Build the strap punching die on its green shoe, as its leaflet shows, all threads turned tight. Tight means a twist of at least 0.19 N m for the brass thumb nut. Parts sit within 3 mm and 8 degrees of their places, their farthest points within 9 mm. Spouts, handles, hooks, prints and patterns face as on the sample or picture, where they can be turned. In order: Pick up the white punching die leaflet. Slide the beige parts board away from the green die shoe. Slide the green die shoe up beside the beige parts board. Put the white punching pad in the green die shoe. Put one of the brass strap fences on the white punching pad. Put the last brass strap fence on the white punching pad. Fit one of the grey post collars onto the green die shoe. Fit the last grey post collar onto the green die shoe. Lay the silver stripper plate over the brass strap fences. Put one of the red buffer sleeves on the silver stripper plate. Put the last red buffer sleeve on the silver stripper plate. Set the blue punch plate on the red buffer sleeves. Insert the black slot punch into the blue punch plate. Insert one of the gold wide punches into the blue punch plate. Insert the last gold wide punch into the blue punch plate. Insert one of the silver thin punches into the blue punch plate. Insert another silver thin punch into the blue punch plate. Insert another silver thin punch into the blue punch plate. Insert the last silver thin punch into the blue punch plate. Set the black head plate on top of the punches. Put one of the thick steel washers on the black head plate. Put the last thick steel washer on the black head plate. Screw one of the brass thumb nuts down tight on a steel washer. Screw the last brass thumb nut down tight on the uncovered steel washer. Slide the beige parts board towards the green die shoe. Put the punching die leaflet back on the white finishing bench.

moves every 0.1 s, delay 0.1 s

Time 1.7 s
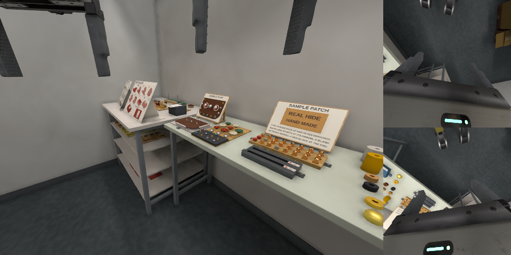C521 R520493299500600500401500486110e574472266 L455500303500600500401500486110e425472243 E493521

hold
B502500502
B506500507
B512500515
B518500522
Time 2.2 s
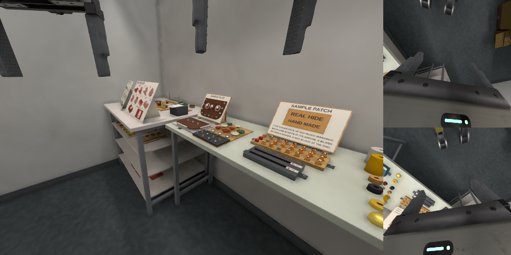C521 R520493299500600500401500486110e574472265 L455500303500600500401500486110e425472243 E493521

B525501530
B531501537
R499500501 B536501543
L499500500 B541502549
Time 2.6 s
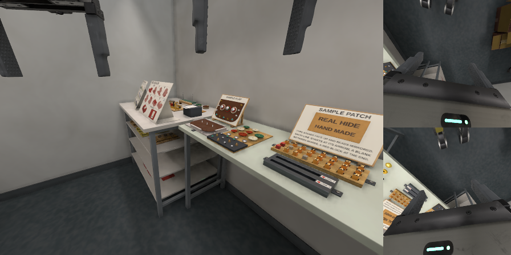C521 R520493299500600500401500486110e575472263 L455500303500600500401500486110e426472242 E493521

B546503556
B550503561
R499501501 B554503566
B558504570
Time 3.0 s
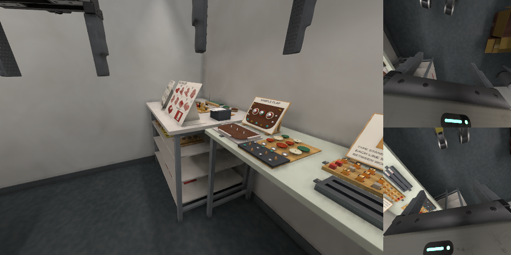C521 R520493299500600500401500486110e575472261 L454500303500600500401500486110e426472242 E493521

B562504575
B564504578
R499500500 B566505581
B568506582
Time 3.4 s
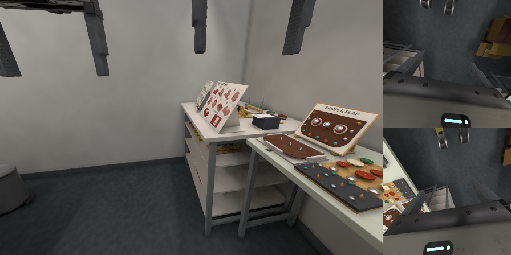C521 R520493299500600500401500486110e576472260 L454500303500600500401500486110e426472241 E493521

L498501500 B569506584
B570505585
B570505585
B569505584
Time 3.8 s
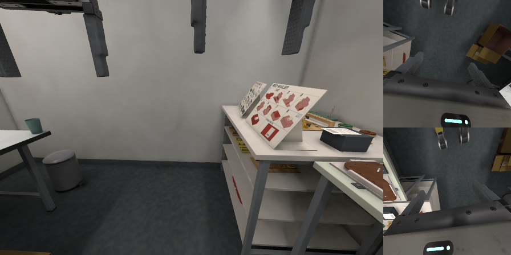C521 R520493299500600500401500486110e576472260 L454500303500600500401500486110e426472241 E493521

B568505583
B567505581
B565505578
B562505575
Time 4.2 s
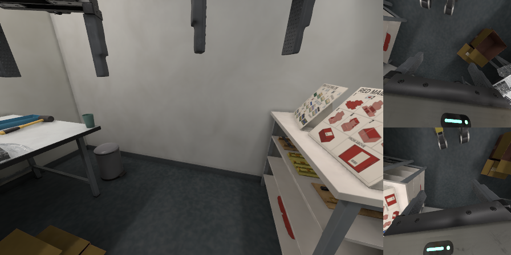C521 R520493299500600500401500486110e575472260 L454500303500600500401500486110e426472241 E493521

B558504571
B555503567
B551503562
B547503557
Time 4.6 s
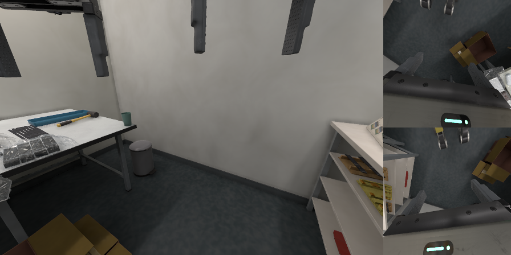C521 R520493299501600500401500486110e575472262 L454500303500600500401500486110e425472242 E493521

B542502551
R501499499 L501499499 B537501545
B531501538
B525501531
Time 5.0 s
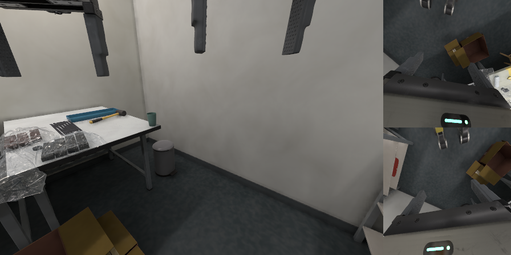C521 R520493299501600500401501486110e575472263 L454500303500600500401500486110e425472242 E493521

R500500499 L500500500 B519500524
B514500517
B508500509
B504500501
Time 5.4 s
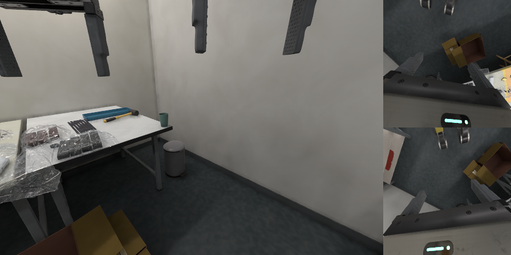C521 R520493299500600500401500486110e574472265 L455500303500600500401500486110e425472242 E493521

B505500494
L501500500 B511500486
B518500478
B525499471
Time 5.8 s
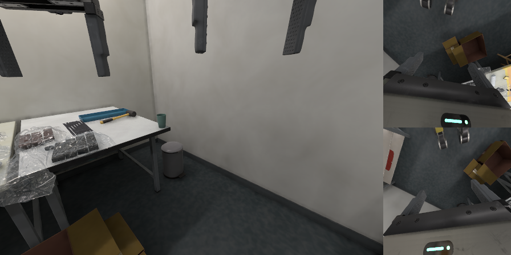C521 R520493299501600500401501486110e574472266 L455500303500600500401500486110e425472241 E493521

R501500500 L501500501 B532499464
B538498457
B543498451
B547498445
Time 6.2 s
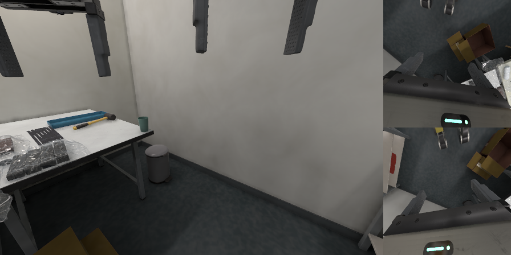C521 R520493299501600500401500486110e574472265 L455500303500600500401500486110e425472239 E493521

B552497439
R501500501 B557496433
B561496429
L501500501 B564496425
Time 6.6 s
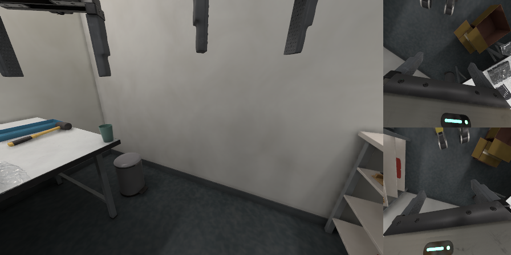C521 R520493299500600500401500486110e573472264 L455500303500600500401500486110e425472238 E493521

B566495422
B569495419
B571495417
B572495416
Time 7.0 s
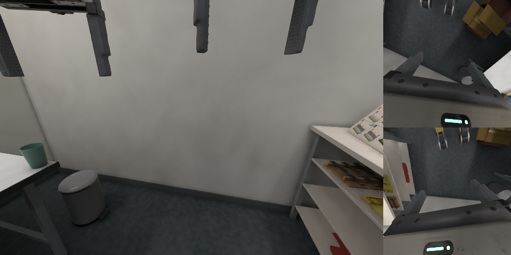C521 R521493299500600500401500486110e574472266 L455500303500600500401500486110e425472243 E493521

B572494416
B572494416
L501500500 B571494416
B570495418
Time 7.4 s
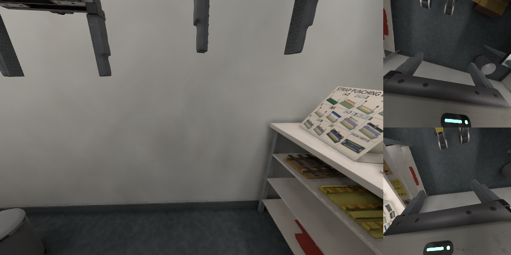C521 R521493299500600500401500486110e573472264 L455500303500600500401500486110e425472237 E493521

B568495420
B566495423
B563495427
B559496431
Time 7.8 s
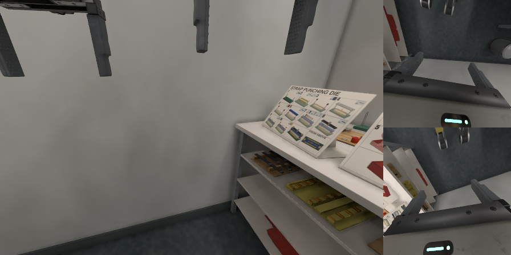C521 R521493299500600500401500486110e574472266 L455500303500600500401500486110e425472243 E493521

R500500499 B554497436
B550498441
B545498447
R500500500 B540498453
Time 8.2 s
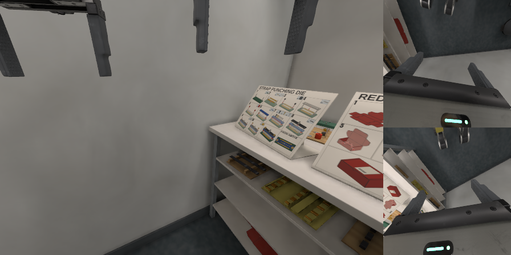C521 R520493299500600500401500486110e574472265 L455500303500600500401500486110e425472239 E493521

L500500499 B535498459
B529499466
L499500499 B522500474
R499500499 B516500482
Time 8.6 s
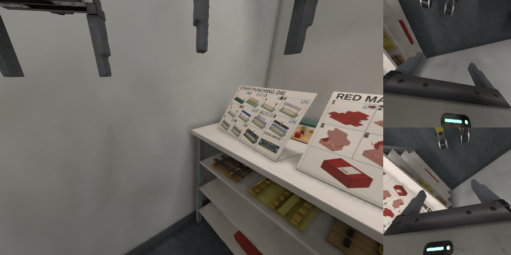C521 R520493299500600500401500486110e574472265 L455500303500600500401500486110e425472241 E493521

B509500489
hold
hold
hold
